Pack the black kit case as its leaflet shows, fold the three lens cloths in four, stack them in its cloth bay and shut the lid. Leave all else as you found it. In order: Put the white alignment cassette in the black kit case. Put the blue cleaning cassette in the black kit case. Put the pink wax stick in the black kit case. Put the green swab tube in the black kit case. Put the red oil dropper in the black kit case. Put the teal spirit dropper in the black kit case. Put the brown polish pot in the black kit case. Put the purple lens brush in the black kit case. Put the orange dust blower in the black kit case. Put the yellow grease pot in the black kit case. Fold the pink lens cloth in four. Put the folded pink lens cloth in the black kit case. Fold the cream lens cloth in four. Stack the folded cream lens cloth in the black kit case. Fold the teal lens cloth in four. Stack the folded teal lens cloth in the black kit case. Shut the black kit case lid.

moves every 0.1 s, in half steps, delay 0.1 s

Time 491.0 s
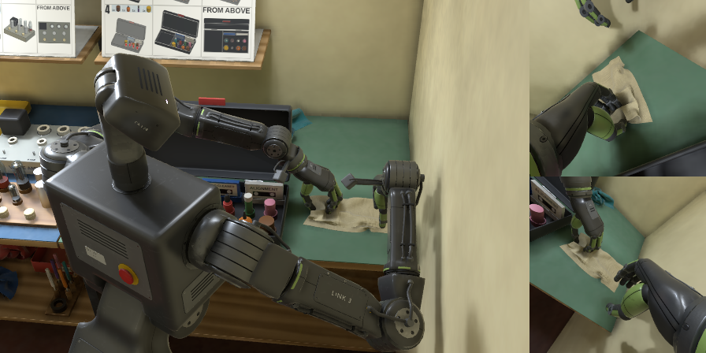C539 R557755524500600500503500600047t514516625i521578626m504578626r487579622l472581610e548740434 L524779560502600500401502513024t516469622i521431625m504428624r487431622l472429609e426714573

Lm500502500r500503500l500503500
Lt500503501
Lt500503501i500501500r500502500l500502500
L496500499500500500500m500500501
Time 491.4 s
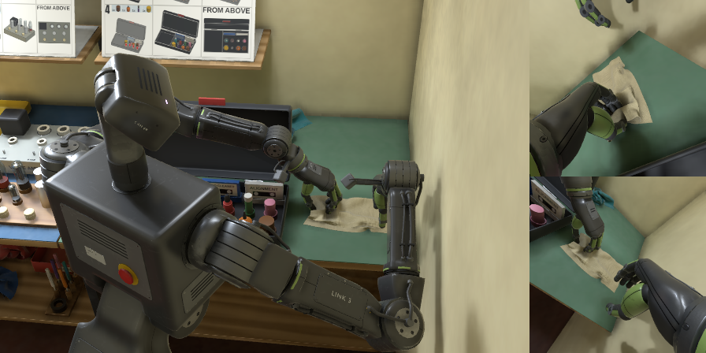C539 R557755524500600500503500600047t514516625i521578626m504578626r487579622l472581610e548740434 L525779560502600500401502513024t516470623i521432625m504431624r487435622l472433609e426714573

L498500500498500498500t499504501i500500501r500499500l500499500
L498502500499500496500r500497500l500497500
L500502500t499504501i500499500r500495500l500496500
L500502500t500502501i500501500r500501500l500502500
L500502500500500498500t499502501m500502500r500499500l500499500
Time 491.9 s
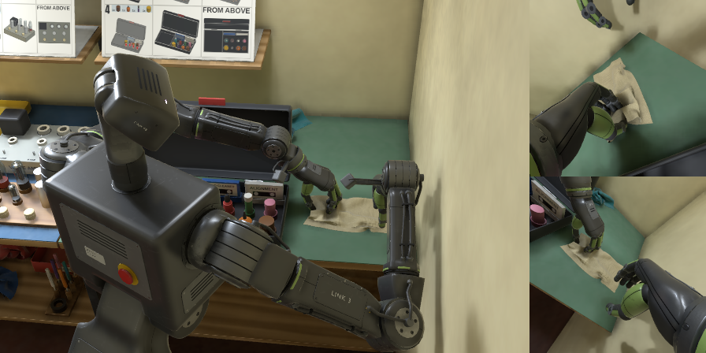C539 R556755524500600500503500600047t514516625i521578626m504578626r487579622l472581610e548740434 L525779560504600499401504513025t516472624i521432626m504431625r487433622l472431609e426714573

L500502500i500501500m500501500r500504500l500504500
L500502500t500495499i500503499m500502499r500504500l500504500
L500502500t500490498i500505499m500503499r500505500
L502500500t500487497i500506499
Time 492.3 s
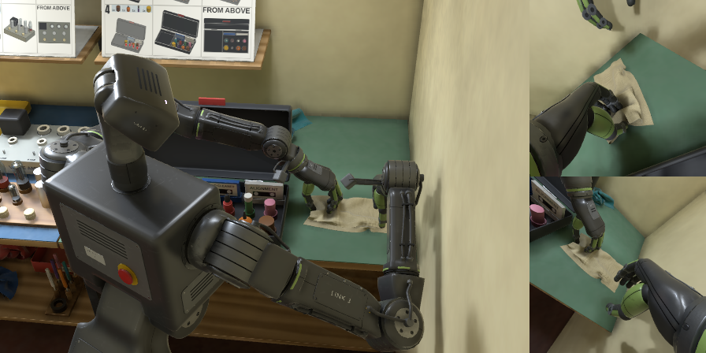C539 R556755524500600500503500600047t514516625i521578626m504578626r487579622l472581610e548740434 L525779560505600499401505513026t516474624i521433625m504432625r487435622l472434609e426715573

L504500499
Li500503499m500502500r500501500l500501500
L500498498500500498500t500497499i500503499m500502500r500502500l500502500
L500498498m500502500
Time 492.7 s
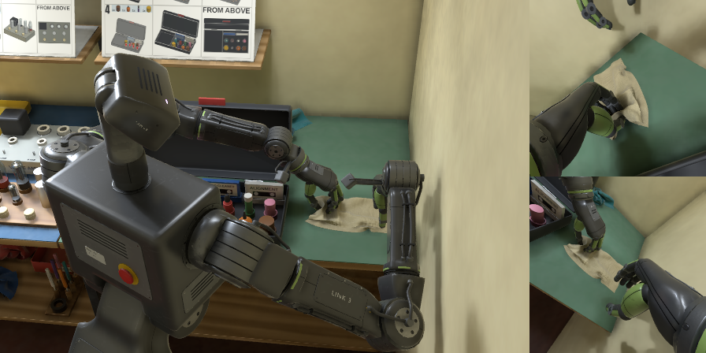C539 R557755524500600500503500600047t514516625i521578626m504578626r487579622l472581610e548740434 L526779560505600499401505513010t515462622i521439624m504435624r487438622l472436609e427715572

L500498498500500498500t500498500
Lm500501500r500501500l501501500
Lt501498500i500501500m500501500r500501500
Lt501497499m500502500r500502500l500502500
Li500502500
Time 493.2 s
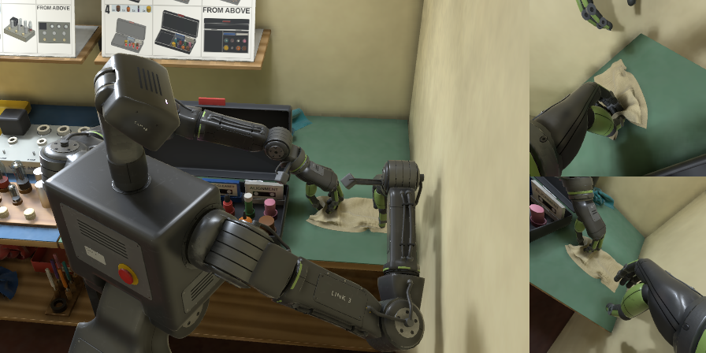C539 R556755524500600500503500600047t514516625i521578626m504578626r487579622l472581610e548740434 L527779560506600500401506513005t516460622i521441624m504438624r487441622l473439609e427715572

Lt501494498i500503499m500502499
L498500500t501489496i500506498m500503499l500501500
Lt501489496i499506498m500503499r500501500
L498500500i499507498
Lt501490496m500503499r500501500l500501500
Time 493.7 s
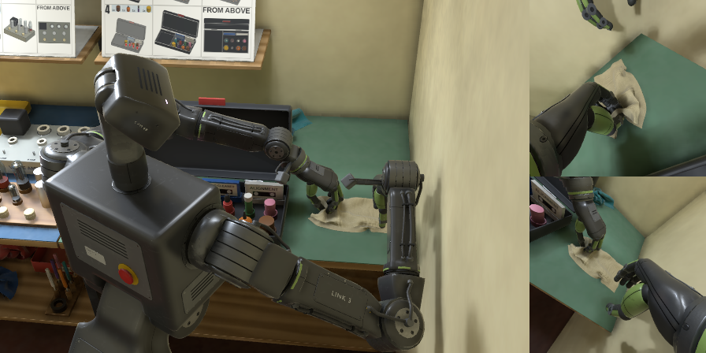C539 R557755524500600500503500600047t514516625i521578626m504578626r487579622l472581610e548740434 L527779560506600499401506513000t516456621i521442624m504440624r487442622l472440609e427715572

L496502499i500508498r500501500
Lm500503499l500501500
L496502499r500501500l500501500
Lt501489496m500503500r500501500
L498502500i499508498l500501500
Li499509497m500503499r500501500
Lt501488495m500504498r500502500l500502500
Li500510497
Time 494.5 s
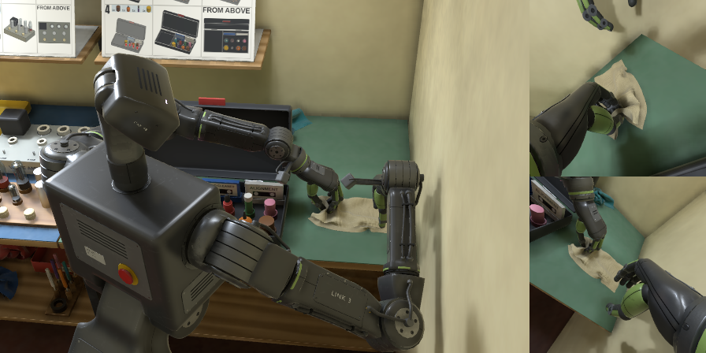C539 R556755524500600500503500600047t514516625i521578626m504578626r487579622l472581610e548740434 L528779560506600499401506513000t515456621i520442625m504442624r487445622l472443609e428715572

Lm500504499
hold
L496502499
L496496499
L496490499t501487495r500501500l500501500
L498484500i499511496
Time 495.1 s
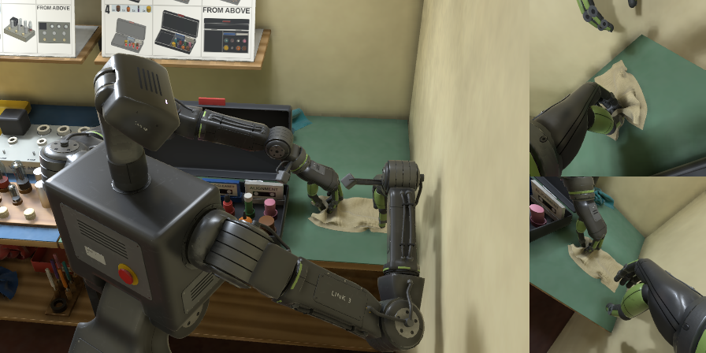C539 R557755524500600500503500600047t514516625i521578626m504578626r487579622l472581610e548740434 L528778560506600499401506513000t516456622i521442625m504443624r487446622l472444609e428715572

L502478498m501504499
L506474499t501487495
L508470499
L509468497i500512496r500501500l501501500
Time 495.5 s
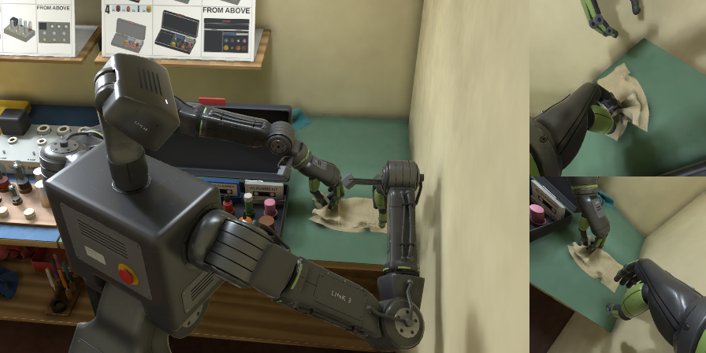C539 R556755524500600500503500600047t514516625i521578626m504578626r487579622l472581610e548740434 L529774560506600499401506513000t516456622i520442625m505443625r487447622l472445609e428713572

L507470497t502486494m500505498
L502480498
hold
hold
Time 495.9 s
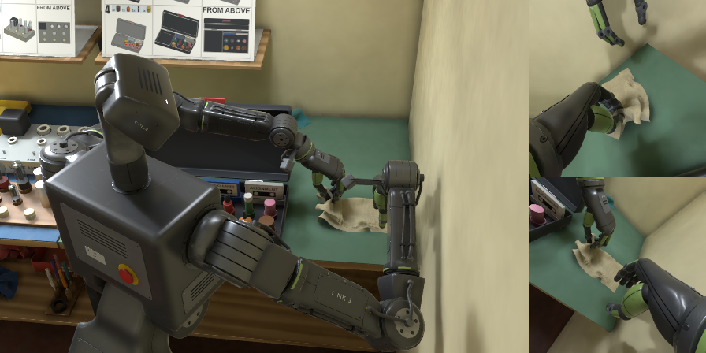C539 R557755524500600500503500600047t514516625i521578626m504578626r487579622l472581610e548740434 L530770559506600500401506513000t516456622i521442626m505444625r487448622l473446609e429711572

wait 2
L500500498t502482492i499515495m500506498
L502502498t503475487i498519492m500508496
L504504499t503473486i498520492r500501500l500501500
L506508499500500502500t503473485i499520491m500508496
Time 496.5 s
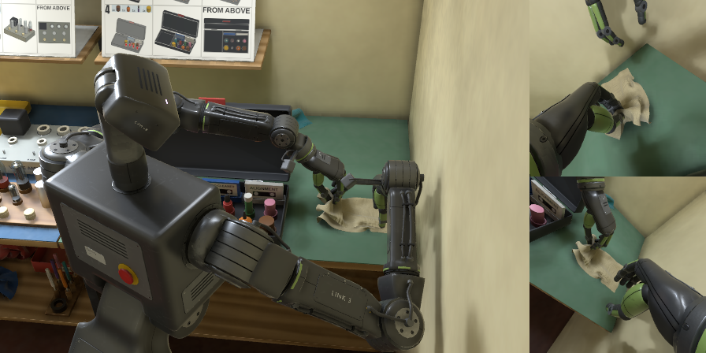C539 R556755524500600500503500600047t514516625i521578626m504578626r487579622l472581610e548740434 L531770559506600499401506513000t515456622i519442626m504444625r487448622l473446609e430711572

L509512497
L509512497500500502500i502521491
L507510497500500502500t502482491i501516494m501505498r500498500l499498500
L502508498502500502500t500499499i499505498m500498500r500493500l500494500
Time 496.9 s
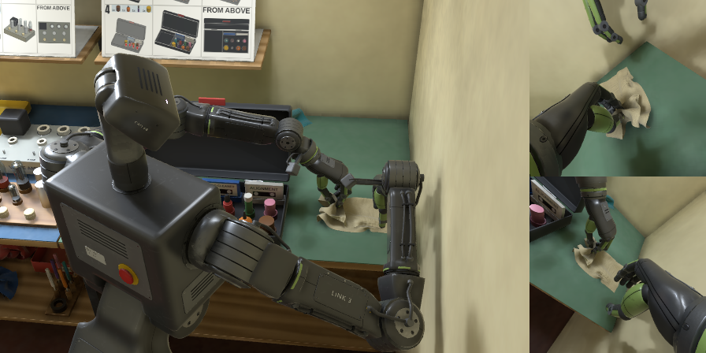C539 R557755524500600500503500600047t514516625i521578626m504578626r487579622l472581610e548740434 L533773559504600499401504513000t516454622i524443626m504445624r487449622l473447609e433713570

L498504498502500502500t499517503i497492500m500490501r500486500l500487500
L494502499t500515503i498495500m500493501r500492500l499492500
L494502499t500525503i499484500m500486501r500487500l500488500
L494502501t500508501i500495500m500496500r500496500l500495500
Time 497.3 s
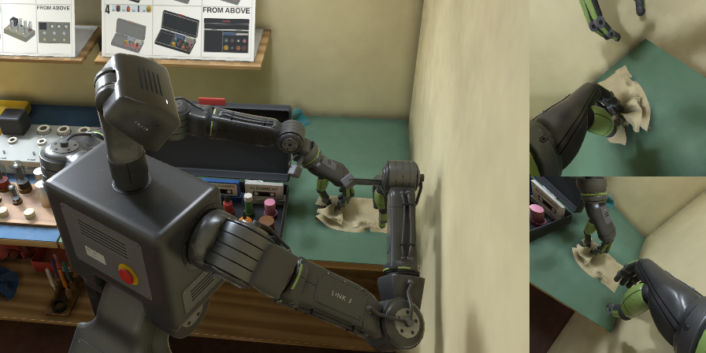C539 R556755524500600500503500600047t514516625i521578626m504578626r487579622l472581610e548740434 L533775559503600500401503514014t515467624i521438625m504437625r487437622l472436609e434713569

L494500499500500502500t500512500i500488500m500489500r500490500l500489500
L496500499t500502500i500497500m500497500r500496500l500495500
L496500499t500509500i500490500m500490500r500489500l500489500
L496502499t500503500i500497500m500497500r500495500l501496500
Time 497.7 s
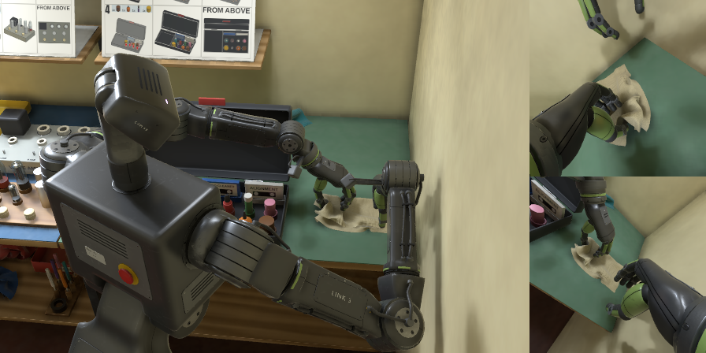C539 R556755524500600500503500600047t514516625i521578626m504578626r487579622l472581610e548740434 L533775559501600500401502513036t515479625i521427625m504428626r487428622l472426609e434714569

L496504499t500507500i500493500m500493500r500492500l501493500
L496504499
L496506499
L498508500i500499500
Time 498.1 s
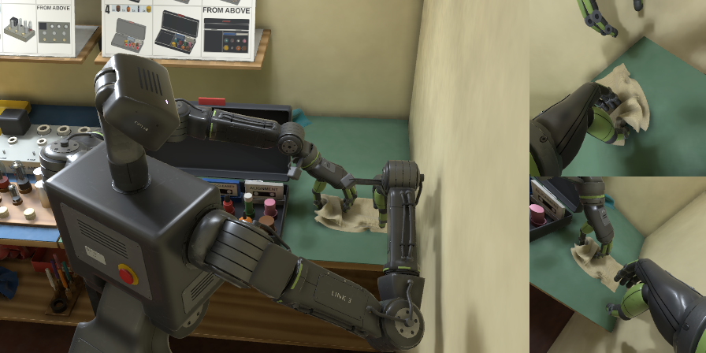C539 R556755524500600500503500600047t514516625i521578626m504578626r487579622l472581610e548740434 L533777559502600500401502514050t515485625i521420626m504421626r487420622l473418610e434714568

L498506500
hold
hold
L496500499
L496502499
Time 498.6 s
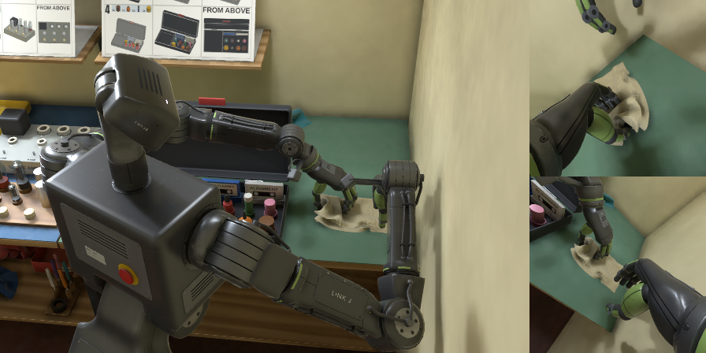C539 R556755524500600500503500600047t514516625i521578626m504578626r487579622l472581610e548740434 L533778559502600500401502514051t515486625i521420625m504420626r487419622l473418610e434715568

L496504499
L498504500
L498504500
L496504499
